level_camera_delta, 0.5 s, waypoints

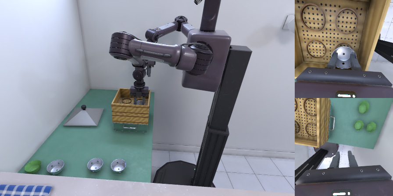R 24 428 1179, -1 100 0, -20 0 98, 25. L -34 536 905, 0 100 0, 100 0 -5, 39. Base. Camera 715, 2 47 88, 100 -3 0

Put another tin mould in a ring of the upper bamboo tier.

R500500500 L499513500500500501490 B500500500
